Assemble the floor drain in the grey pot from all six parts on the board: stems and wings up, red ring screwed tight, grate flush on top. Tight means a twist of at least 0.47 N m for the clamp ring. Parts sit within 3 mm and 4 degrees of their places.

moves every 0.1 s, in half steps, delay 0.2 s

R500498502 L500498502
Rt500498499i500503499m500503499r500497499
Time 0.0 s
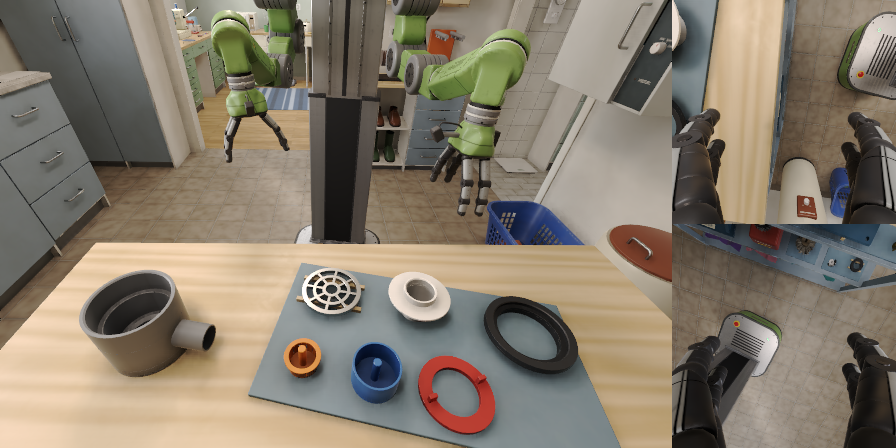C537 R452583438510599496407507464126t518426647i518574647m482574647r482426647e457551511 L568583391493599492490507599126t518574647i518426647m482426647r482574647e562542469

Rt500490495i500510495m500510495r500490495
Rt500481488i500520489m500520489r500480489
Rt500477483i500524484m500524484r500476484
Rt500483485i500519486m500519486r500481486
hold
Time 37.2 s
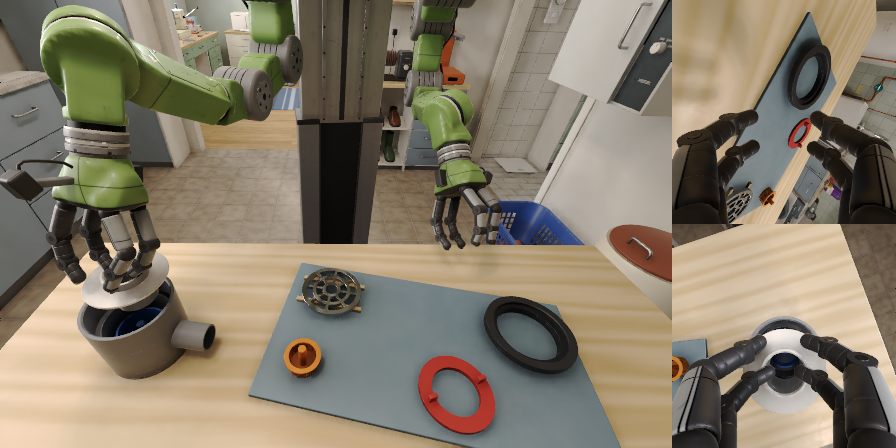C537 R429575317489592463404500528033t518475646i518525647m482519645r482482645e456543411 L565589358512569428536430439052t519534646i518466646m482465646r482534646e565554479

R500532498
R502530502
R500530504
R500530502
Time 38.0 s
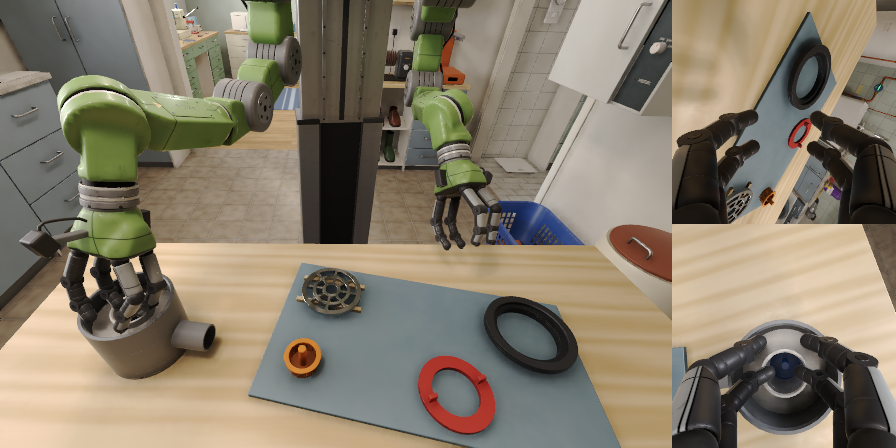C537 R428590315489592462404500528033t518475646i518525647m482519645r482482645e456548412 L565589358512569428536430439052t519534646i518466646m482465646r482534646e565554479

Rt500504500i500495500m500500502r500500502
R502502504t500505500i500495500m500498501r500502501
Rt500504500i500495500m500498500r500503500
R500502502t500504499i500494498m500494498r500506498
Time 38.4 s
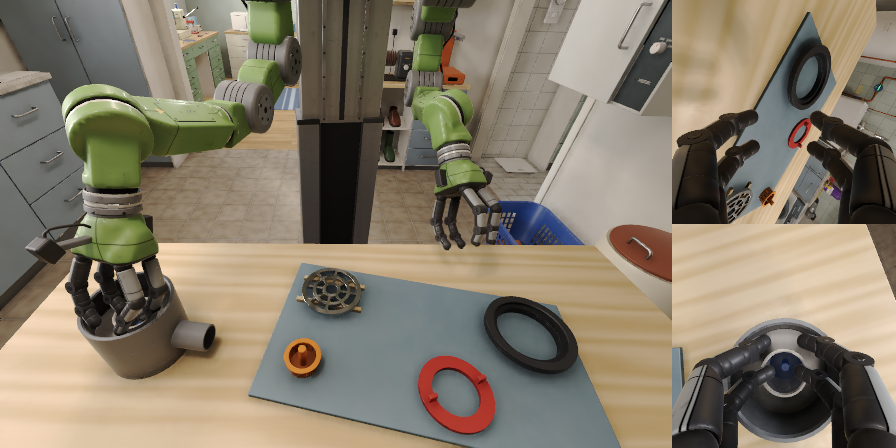C537 R428591315489592462404500528023t518481646i518520647m482518646r482482647e456548412 L565589358512569428536430439052t519534646i518466646m482465646r482534646e565554479

Rt500514495i500480492m500480492r500519492
Rt500521490i500470484m500469484r500530484
Ri500475487m500476487r500524487
R502496502t500492504i500511505m500510504r500490504
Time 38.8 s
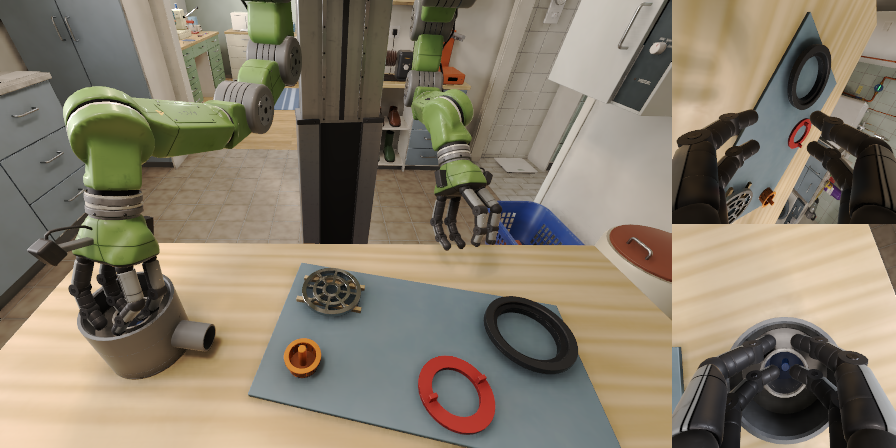C537 R428591315489592462404500528000t518491643i518507642m482506643r482494643e456549412 L565589357512569428536430439052t519534646i518466646m482465646r482534646e565554479

R502488502t500491504i500513506m500511504r500489504
R500474502
R502456502i500506502
R506444500t500496500i500504500m500505501r500495501
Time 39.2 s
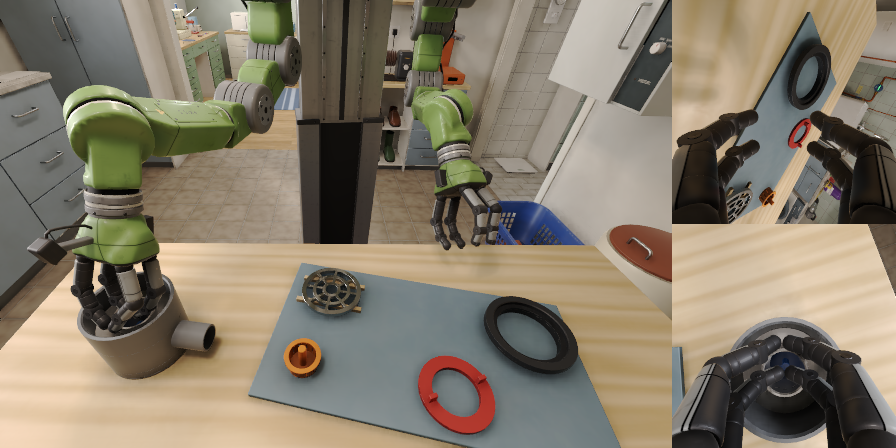C537 R428590315489592462404500528010t518486646i518512646m482513646r482487645e456548412 L565589358512569428536430439052t519534646i518466646m482465646r482534646e565554479

R522454498500496500500t500492500i500509500m500509501r500491501
R542474495502494500500t500490500i500510500m500510500r500490500
R570490491502490500500t500493500r500493500
R594496485502486500500
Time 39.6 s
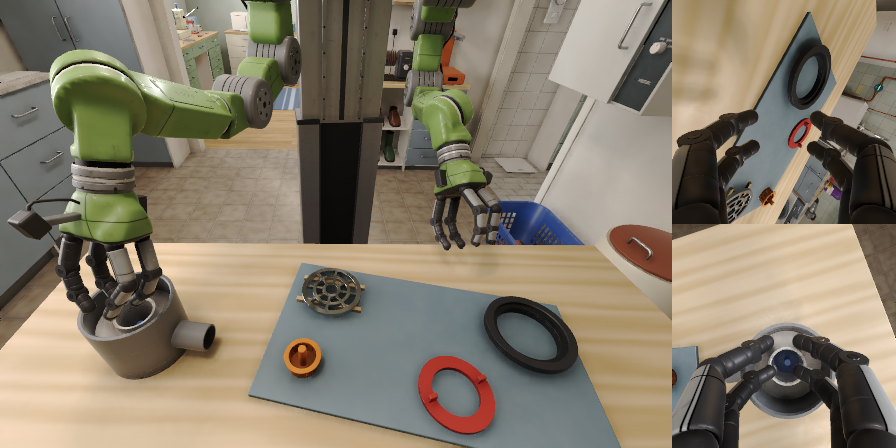C537 R431581315490592462404500526025t518479647i518520647m482520647r482479647e457545410 L565589358512569428536430439052t519534646i518466646m482465646r482534646e565554479

R608500483500484500500
R612500483500484498500
R614504484500484498500
R612510483502484498500e532494484
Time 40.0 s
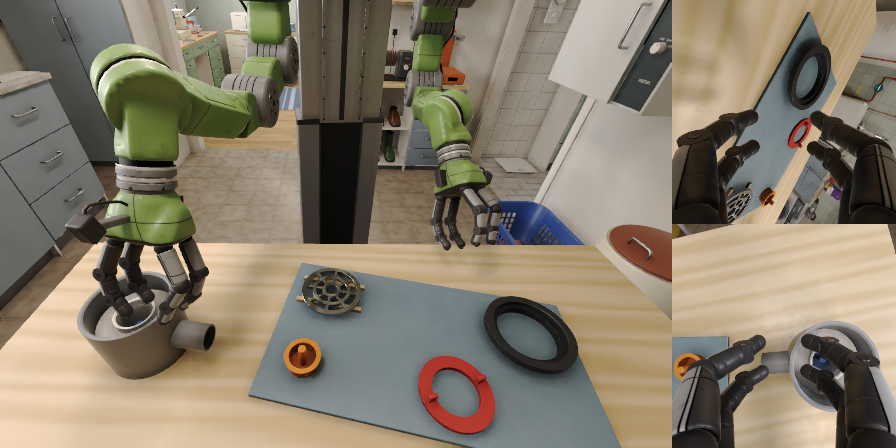C537 R451580311493592462401500517036t518474647i518526647m482526646r482475647e463545409 L565589358512569428536430439052t519534646i518466646m482465646r482534646e565554479

R612516485502482500500e532492484
R612514483500482500500
R612516483498484498500
R612516483498484498500
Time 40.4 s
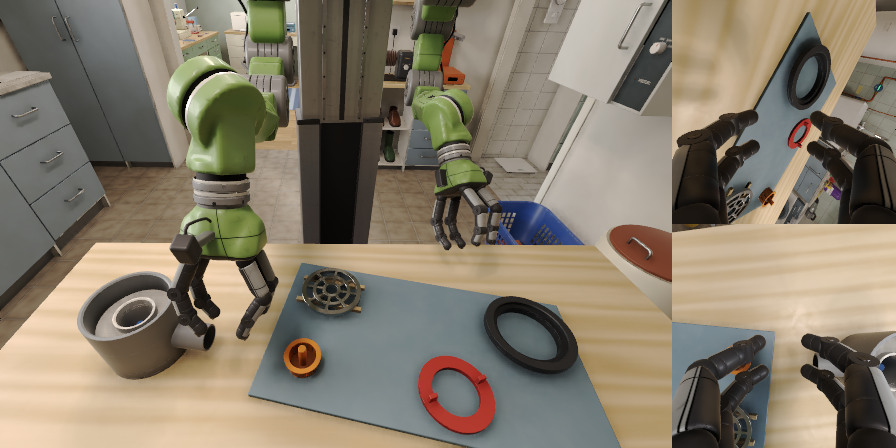C537 R475583308497593463400499505036t518474647i518526647m482526646r482475647e470543405 L565589358512569428536429439052t519534646i518466646m482465646r482534646e565553479

R612518485498482498500
R612516485500482498500
R610516483500484498500
R610516483498484498500
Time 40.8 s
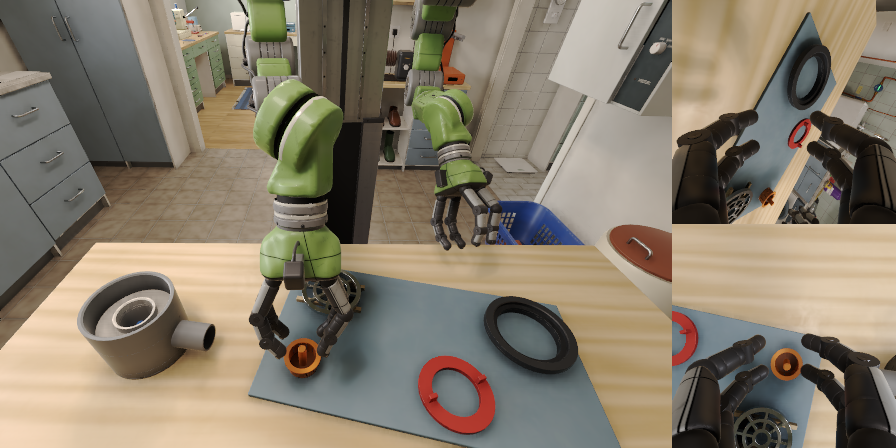C537 R498587304502593462400500493036t518474647i518526647m482526646r482475647e478542400 L565589358512569428536430439052t519534646i518466646m482465646r482534646e565553479

R612518483498484498500
R610516483496484498500
R612514483496482498500
R608516485498482498500
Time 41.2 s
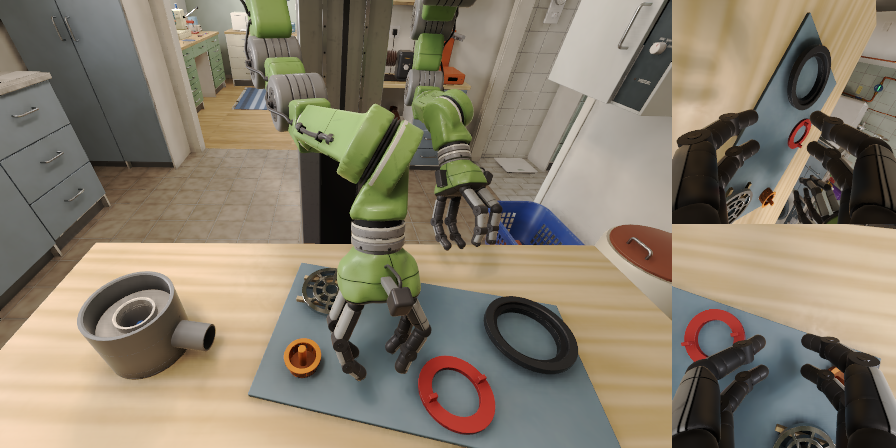C537 R522591300507593463402500482036t518474647i518526647m482526646r482475647e489539393 L565589358512569428536430439052t519534646i518466646m482465646r482534646e565553479

R594512487498486498500
R574510489496490498500
R546506493496492498500
R522502498
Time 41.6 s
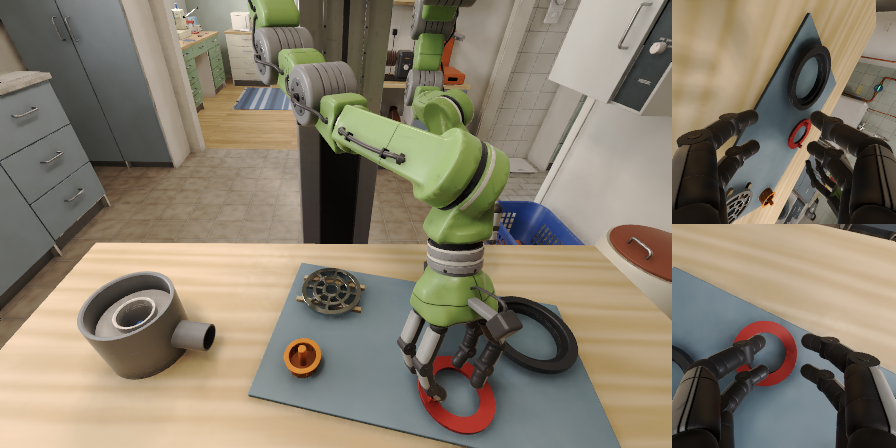C537 R544594297511592463404500471036t518474647i518526647m482526646r482475647e499532386 L565589358512569428536430439052t519534646i518466646m482465646r482534646e565553479

R504498500
hold
hold
hold
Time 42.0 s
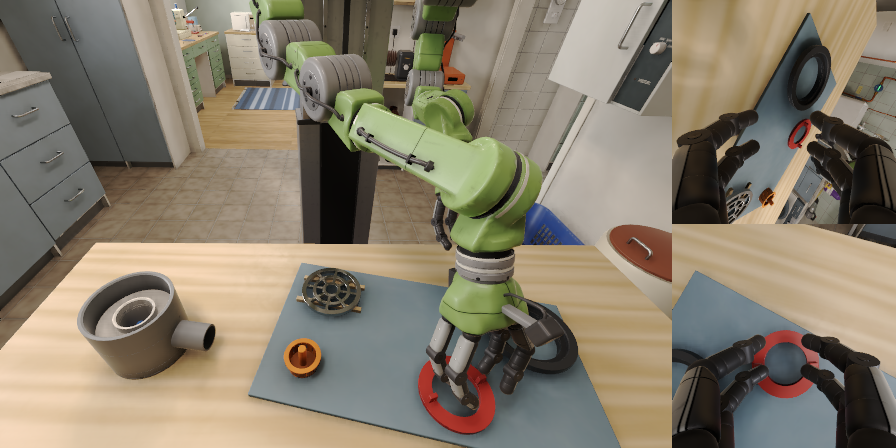C537 R549595296512592462405500469036t518474647i518526647m482526646r482475647e501531386 L565589358512569428536430439052t519534646i518466646m482465646r482534646e565553479

hold
hold
R496498502
hold
R496498502
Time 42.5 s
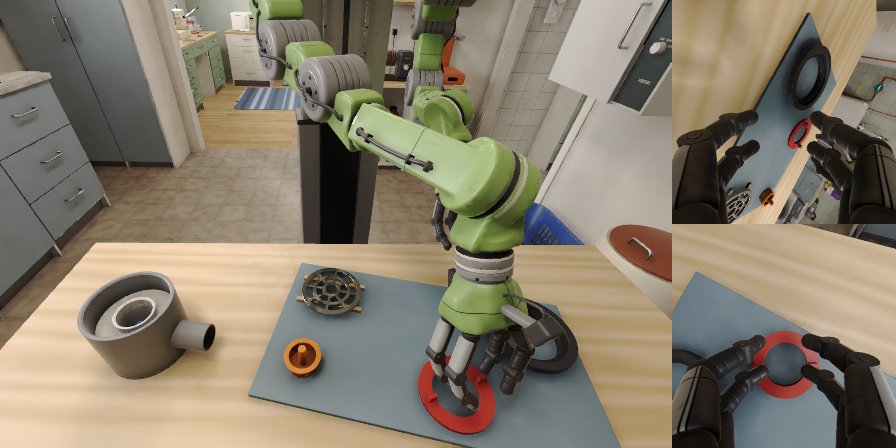C537 R549595296512592462405500469036t518474647i518526647m482526646r482475647e501531386 L565589358512569428536430439052t519534646i518466646m482465646r482534646e565553479

hold
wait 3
R498500502502500500500
R498506502
R498514504
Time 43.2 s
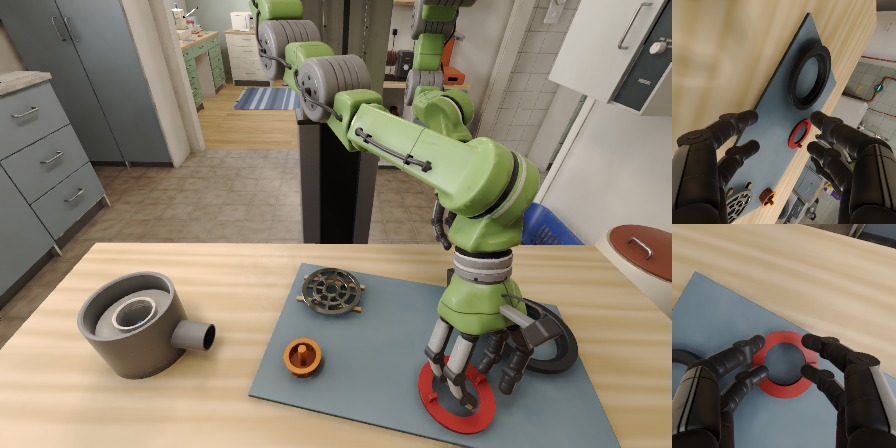C537 R548595296512592462405500469036t518474647i518526647m482526646r482475647e501531385 L565589358512569428536430439052t519534646i518466646m482465646r482534646e565553479

R498530504
R498538502
R498534502
R498522502t500497500i500503500m500503500r500497500
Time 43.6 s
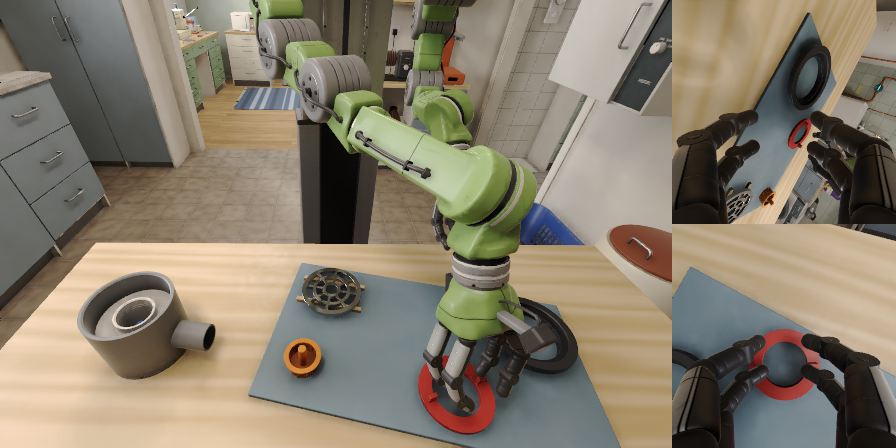C537 R548600296512592463405500469036t518474647i518526647m482526646r482475647e501532385 L565589358512569428536430439052t519534646i518466646m482465646r482534646e565553479

R498512504t500491500i500508500m500508500r500491500
Rt500492500i500508500m500508500
Rm500509501r500491500
Rm500510501r500490501
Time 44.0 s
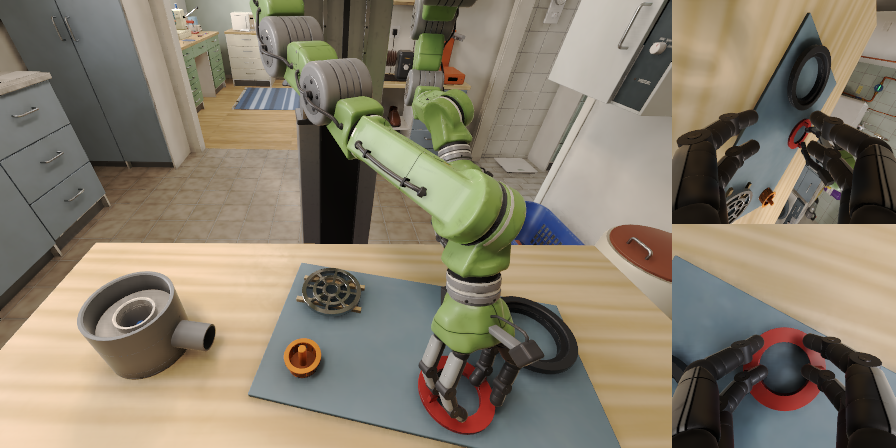C537 R548604296512592463405500469046t518468647i518530647m482527646r482473646e501532384 L565589358512569428536430439052t519534646i518466646m482465646r482534646e565553479

R498502502m500511501r500489501
Rm500512501r500488501
Rm500514501r500486501
R498500502m500515501r500485501
R498492502m500516502r500484502
R498478502m500517502r500483502
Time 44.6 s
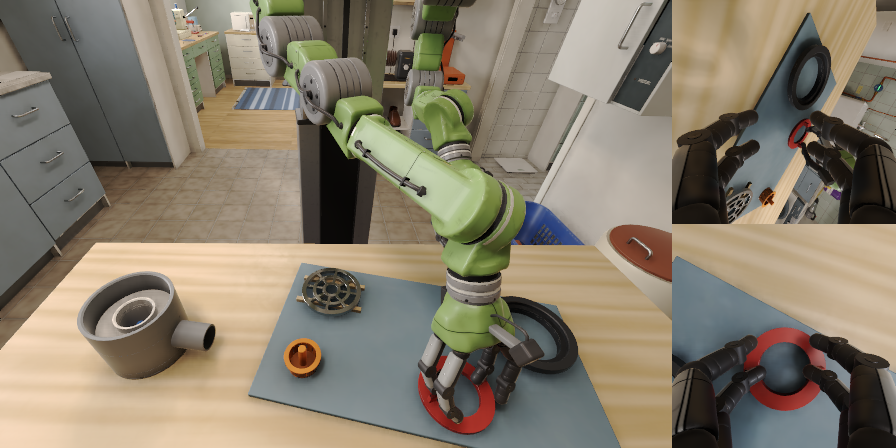C537 R548604296512592463405500469052t518466647i518534647m482529645r482472645e501532384 L565589358512569428536430439052t519534646i518466646m482465646r482534646e565553479

R498450502m500518502r500482502
R498432502m500519501r500481501
R498438502m500520501r500480501
R498458502m500521501r500478501
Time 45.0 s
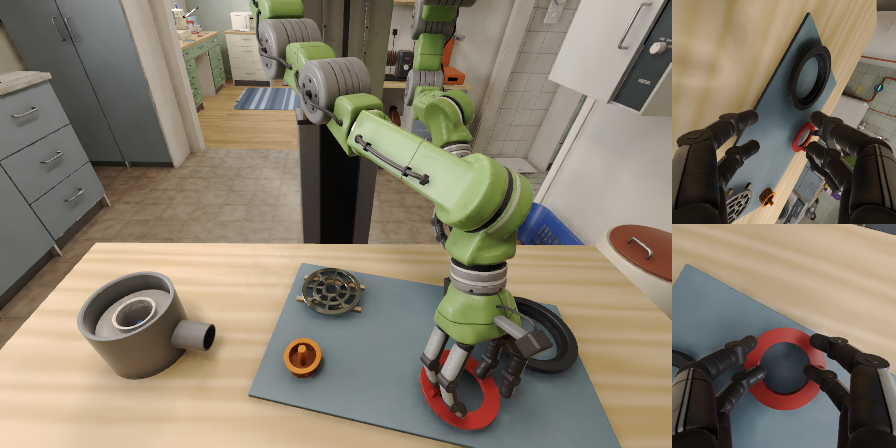C537 R548596296512592463405500469052t518466647i518534647m482529646r482471646e501531385 L565589357512569428536430439052t519534646i518466646m482465646r482534646e565553479

R498480502m500522501r500477501
Rm500523501r500476501
Rm500525501r500475501
Rm500526500r500474501
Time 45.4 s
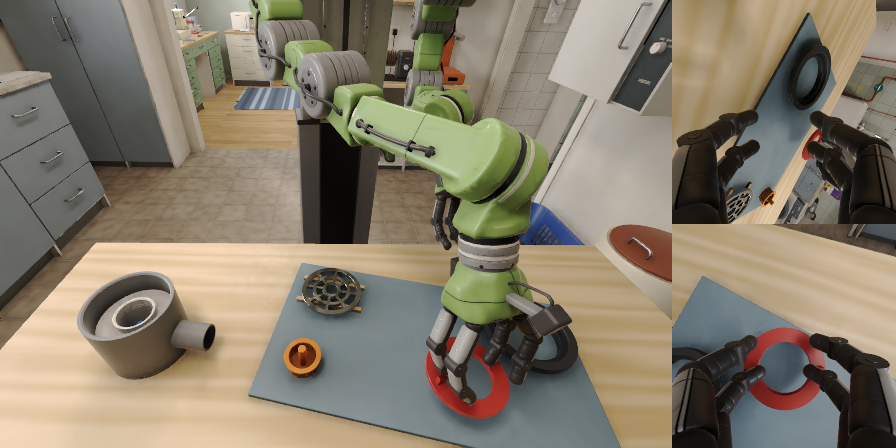C537 R548590296512592463405500469052t518466647i518534647m482529646r482471646e501530385 L565589358512569428536430439052t519534646i518466646m482465646r482534646e565553479

Rm500527500r500472501
R496494504m500528500r500471501 L496498502
R490486504500502500500m500529500r500470500 L490498500e502510494
R478476506m500531500r500469500e488498506 L480498498500504500500e504516490
R454456509500504500500m500532500r500468500 L456498491502508500500e506520480
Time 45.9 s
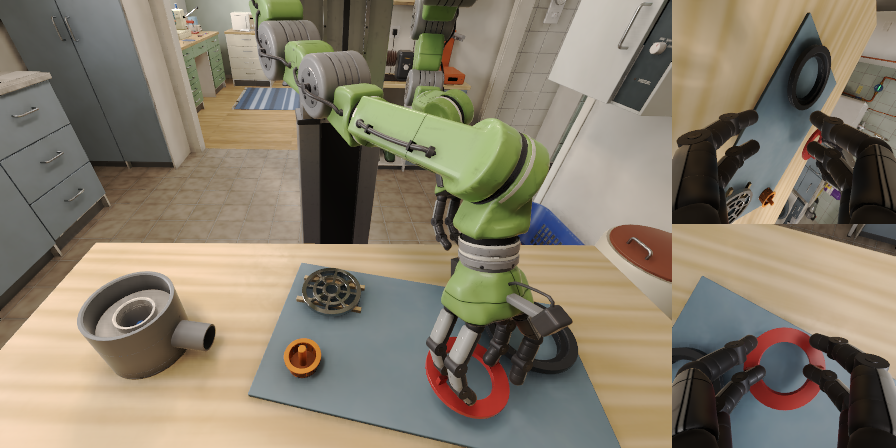C537 R548590296512592463405500469052t518466647i518534647m482528646r482471646e500530386 L565589358512569428536430439052t519534646i518466646m482465646r482534646e565554479

R428434513500506500500m500533499r500467499 L430496483502512500500
R406438519500508500500m500534499r500466499 L410498479504516498500
R394454521500510500500m500536499r500465499 L400498477504520498500
R386476522502512500500m500537499r500464499 L392498475504522500500
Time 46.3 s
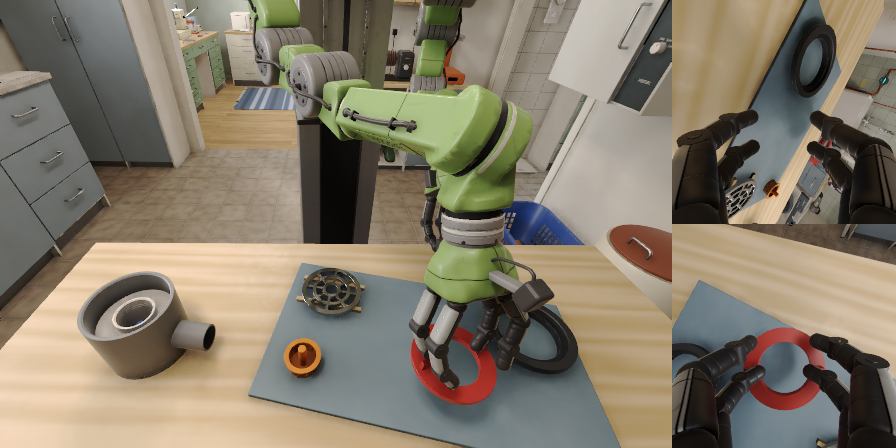C537 R537580298511592462404500472052t518466647i518534647m482528646r482471646e493532391 L555589355507569428532430436052t519534646i518466646m482465646r482534646e566557473

R384492522502512502500m500538498r500463498 L388498473504522502500
R384500522502512502500m500539498r500461498 L388498473502522502500
R384500524502510502500m500540498r500460498 L388498471502522502500
R382500524502510502500m500542497r500459497 L388498473502522502500
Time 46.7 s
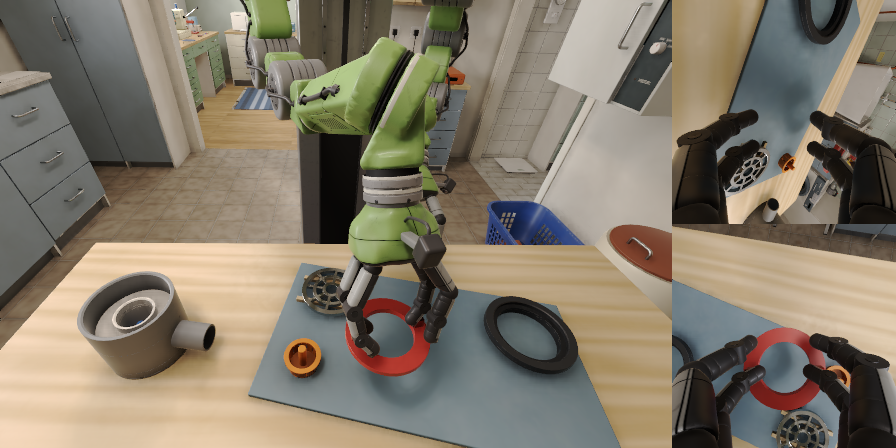C537 R514575302509592461402501480052t518466647i518534647m482529646r482471646e481537398 L532589349497571430521432430052t519534646i518466646m482465646r482534646e564558461

R382500524502512502500m500543497r500458497 L388498473500522502500
R384500522500512502500m500544497r500457497 L390498475500522502500
R384500524500512500500m500545496r500456496 L390498473498524502500
R384500524502512500500m500546496r500455496 L390498473498524502500
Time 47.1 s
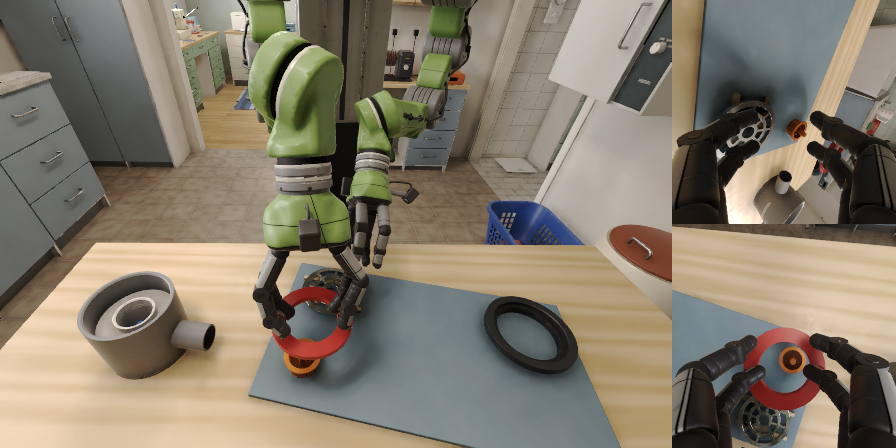C537 R490575307506592461401501487052t518466647i518534647m482529646r482471646e472540405 L508590343487572432511433427052t519534646i518466646m482465646r482534646e556558449

R386502524502512502500m500547495r500454495 L390498473498522502500
R386500522502510502500m500548495r500453495 L390498473498522502500
R384500524500510502500 L390500473496522502500
R384498524500512502500 L396498473496522504500
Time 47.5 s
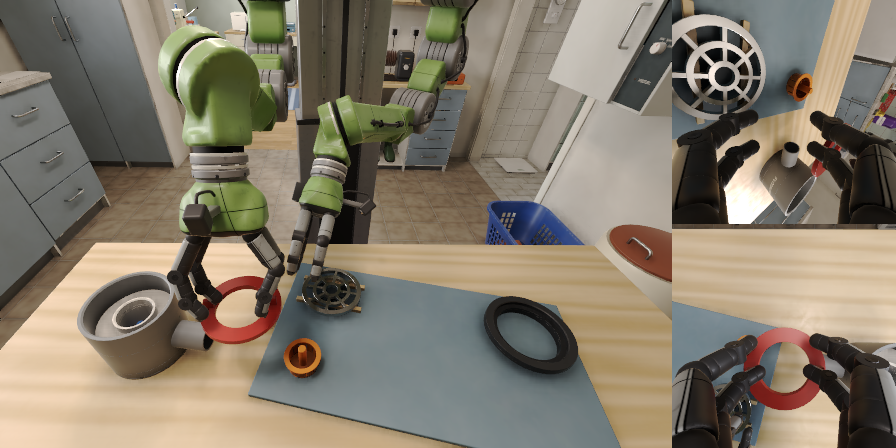C537 R466576312503592461400501495052t518466647i518534647m482529646r482471646e464542410 L485589337476571434500432427052t519534646i518466646m482465646r482534646e545556437

R388500525502512502500 L404498477496520504500
R398498523500510500500 L426498483496516502500
R412498519500508500500 L450498489496510502500
R438498515500506502500 L478498494
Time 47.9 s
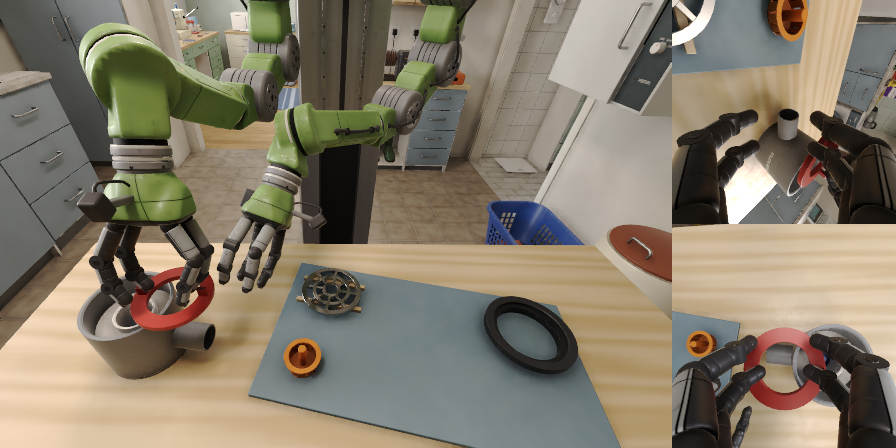C537 R441576316500592461400501503052t518466647i518534647m482529646r482471646e457542412 L463589331466569437490430429052t519534646i518466646m482465646r482534646e535552428

R464496512 L496498498500502502500
R484498508500502502500
hold
L502498502
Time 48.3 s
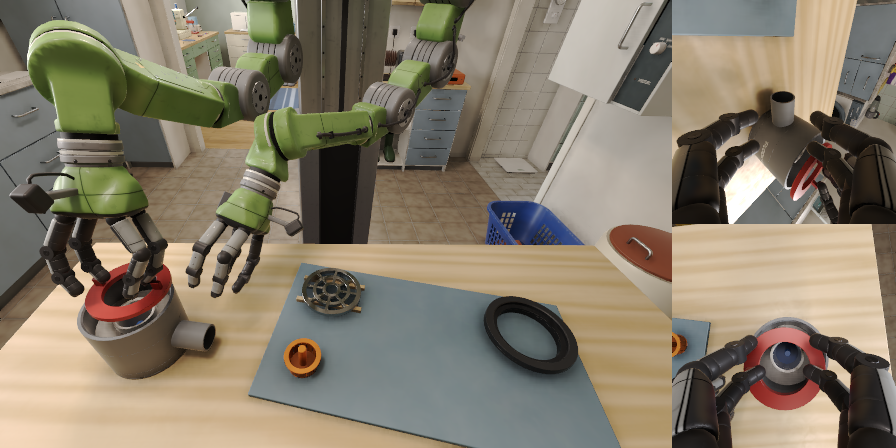C537 R429576318498592461400501506052t518466647i518534647m482529646r482471646e454542413 L458589330463569437488430430052t519534646i518466646m482465646r482534646e533551427

hold
hold
hold
hold
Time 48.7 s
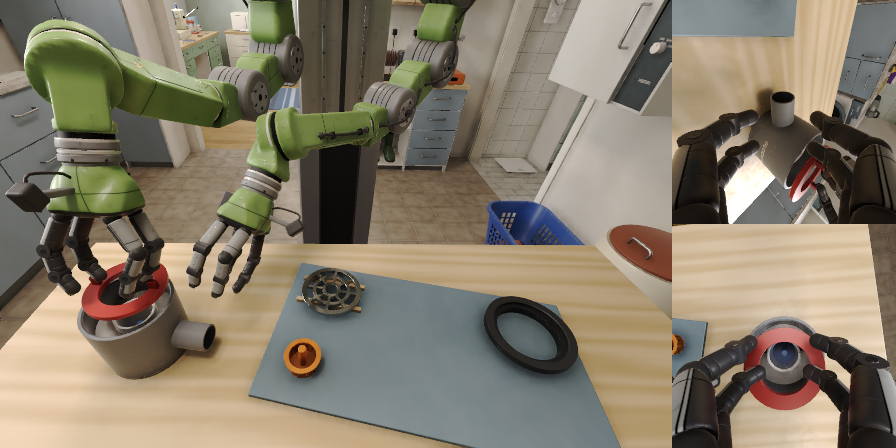C537 R429576318498592461400500507052t518466647i518534647m482529646r482471646e454542412 L458589330463569437488430430052t519534646i518466646m482465646r482534646e533551426

hold
R504496502 L504498502
R506496502 L504498504
L504498504
R504498504
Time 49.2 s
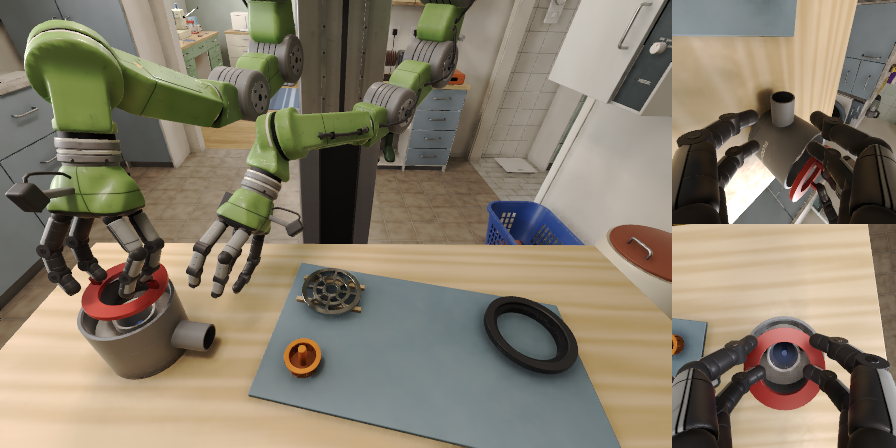C537 R429576318498592461400500507052t518466647i518534647m482529646r482471646e454542412 L458589330463569437488430430052t519534646i518466646m482465646r482534646e533551427

hold
hold
hold
R500498500
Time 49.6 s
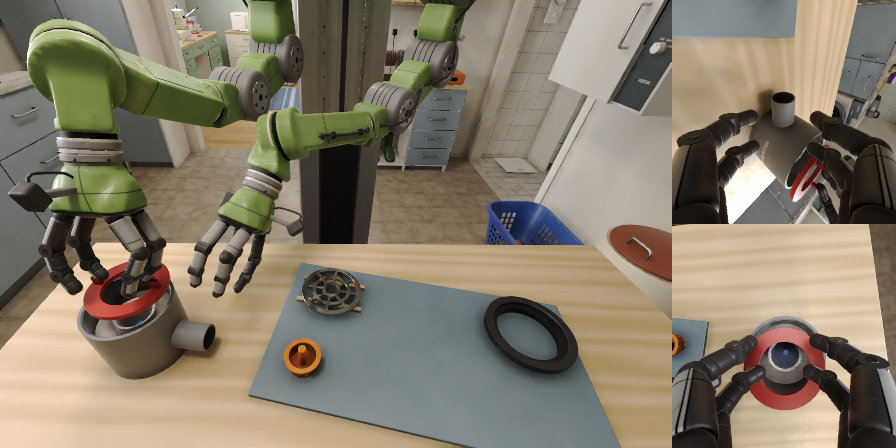C537 R429576319498592461400500507052t518466647i518534647m482529646r482471646e455542413 L458589330463569437488430430052t519534646i518466646m482465646r482534646e533551427

R500500496
R500504492
R500508488
R500506490
R500504494
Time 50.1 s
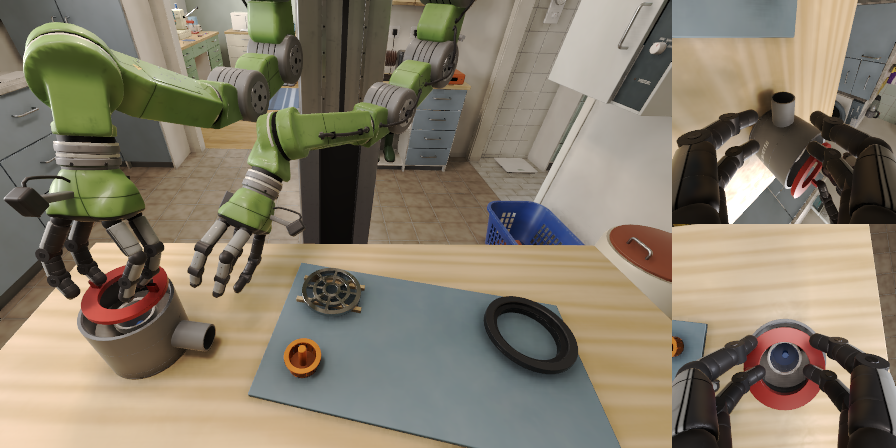C537 R429577317498592461400500507052t518466647i518534647m482529646r482471646e454542411 L458589330463569437488430430052t519534646i518466646m482465646r482534646e533551427

R502510500 L502498502
R502516502
R502522502
R502526502
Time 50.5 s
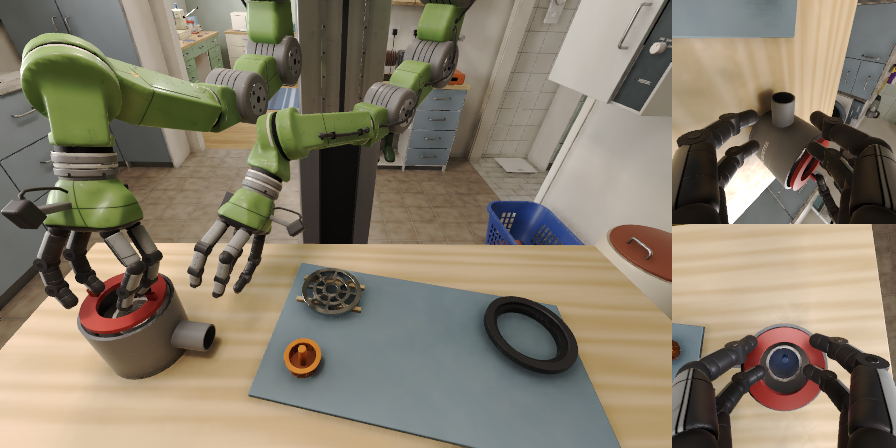C537 R429580315498592461400500507052t518466647i518534647m482529646r482471646e454543410 L458589330463569437488430430052t519534646i518466646m482465646r482534646e533551427

R502526502
R502524502e502504502
R502518504e502502502
R502512504e500502500
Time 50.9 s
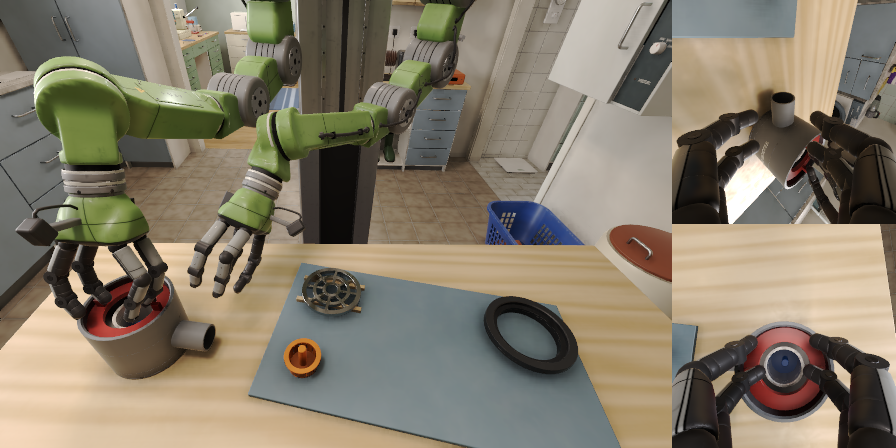C537 R429585315498592461400500507052t518466647i518534647m482529646r482471646e454545411 L458589330463569437488430430052t519534646i518466646m482465646r482534646e533551427

hold
R502502502
hold
hold
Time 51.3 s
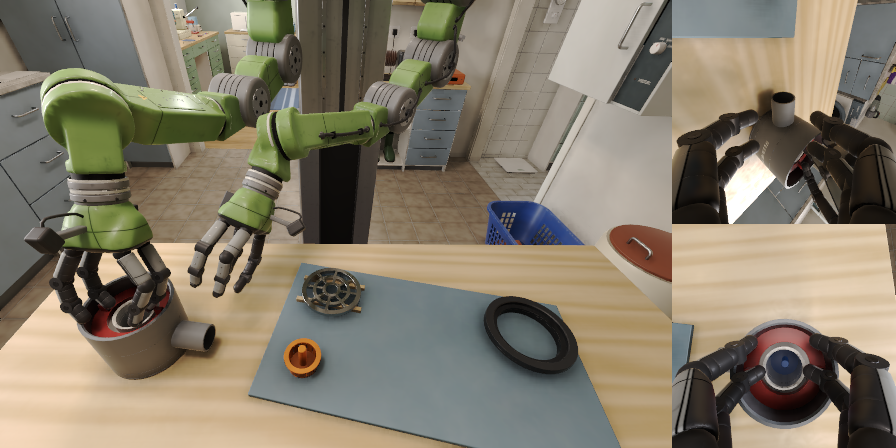C537 R429587315498592461400500507052t518466647i518534647m482529646r482471646e454545412 L458589330463569437488429430052t519534646i518466646m482465646r482534646e533551427

R502502502500508500500 L496502500500496500500
R500502502500516500500 L492508498500492500500
R498502504500534500500 L486520488
R498502504500550500500 L482528476
R498502504500562500500 L482538466
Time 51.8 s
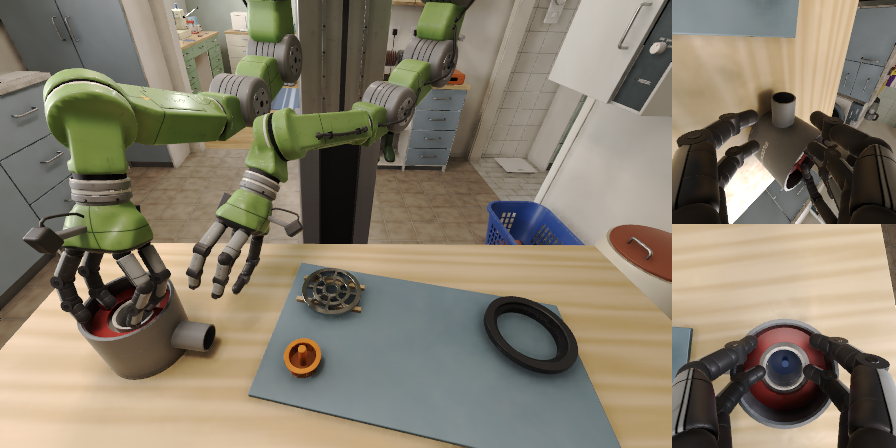C537 R429587315495592461401500514053t518466647i518534647m482528646r482471646e455546412 L457591329465569436490430430052t519534646i518465646m482465646r482534646e531550425

R498502504500566500500 L481540462
R498502504500564500500 L480540464
R498502504500558500500 L484534468498498502500t500498500i500502500m500503500r500498500
R498502504500544500500 L490524478t500492500i500508500m500508500r500492500
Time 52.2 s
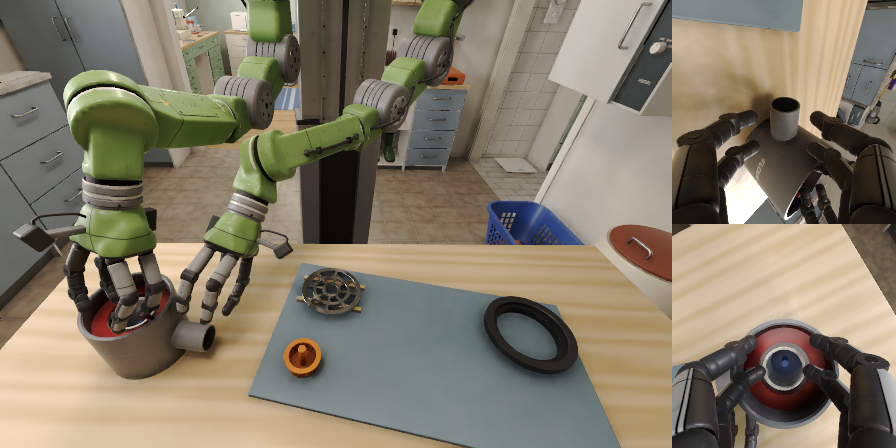C537 R427587316479592467416500555053t518466647i518534647m482529646r482471646e458546410 L452599322466569436490430430052t519534646i518465646m482465646r482534646e525547418

R500502504500528500500t500503500i500497500m500521502r500479502 L496512488t500489500i500511500m500512500r500488500
R502500504t500505500i500495500m500505502r500496502 L500504496t500489500i500511500m500512500r500489500
R502498504t500505500i500495500m500500501r500500501 Lt500502500i500511500m500512500r500489500
R500496504500502500500t500505500i500495500m500499500r500501500 L502502504t500494498i500508498m500508497r500493498
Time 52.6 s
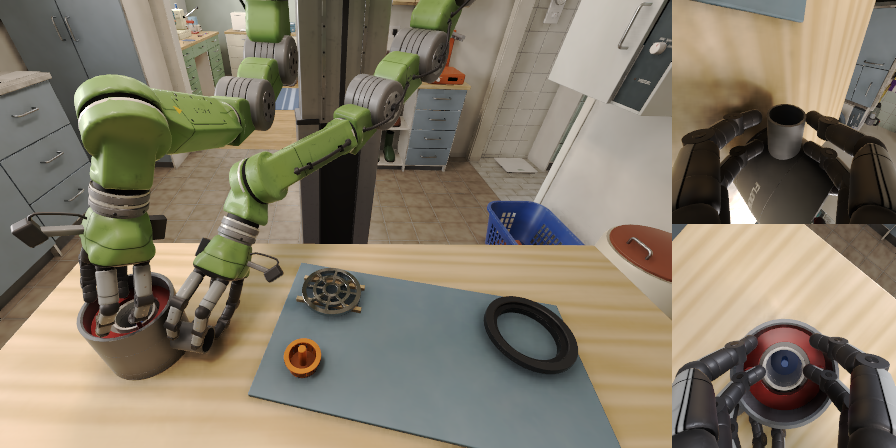C537 R426587316471592474434500575050t518467647i518533647m482529646r482471646e458545407 L450603317466568435491429430037t519527646i518473646m482474647r482526646e522544414

R500492502t500508498i500488497m500488497r500512497 Lt500480493i500525490m500525489r500475490
R500486500500496500500t500516495i500476492m500476492r500525492 Lt500467486i500538480m500539479r500459478
R502482502502488498500t500499501i500501501m500501501r500499501 L502500502t500465484i500542476m500542476r500455474
R502486504510472492500t500494502r500490503
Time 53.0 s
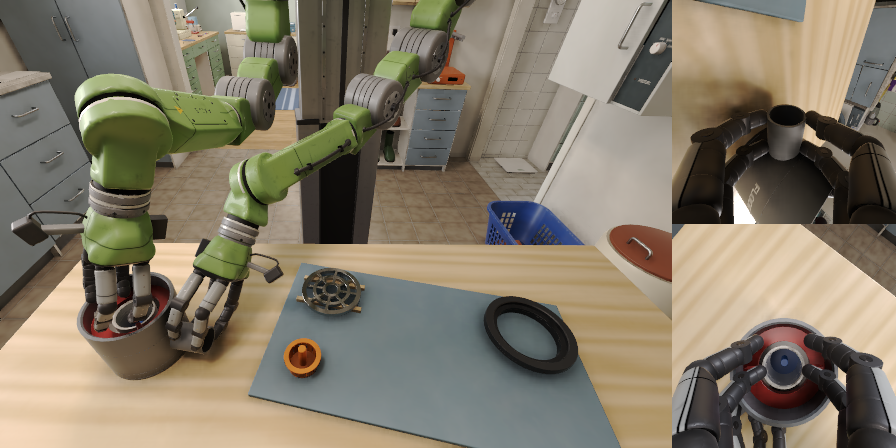C537 R426586317471592474434500575031t518476645i518523645m482522645r482478645e458545407 L450604317466568435491429430034t519526646i518477646m482477646r482524646e522544414

R502494506518452486500t500493503i500511504m500513504r500487504 Lr500457476
R504500504524434484500t500493501i500510501m500511501r500489501 Li500542476
R506502506528426484500t500495500m500507500
R508502506530424486500i500505500r500495500
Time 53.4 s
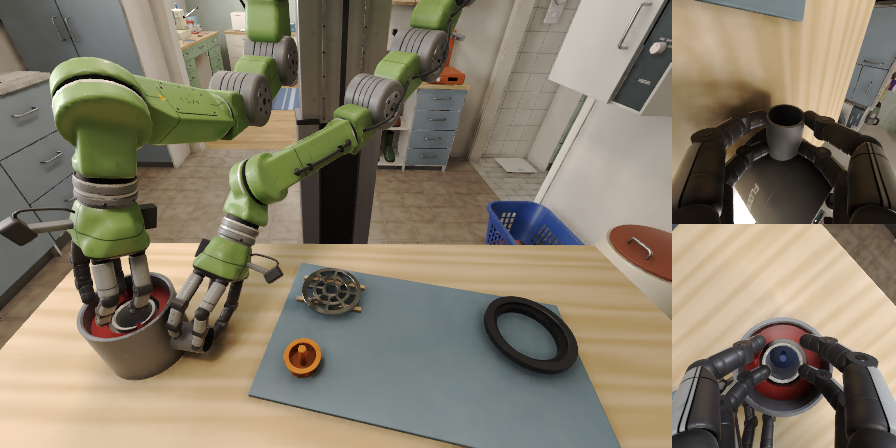C537 R427585317484596477417499556036t518474647i518525647m482525647r482475647e455540404 L450603317465568435491429430033t519525646i518477646m482477646r482523646e522544414

R510502508530426490500
R508504508524442496500
R506506506518460500500
R506516504510478500500
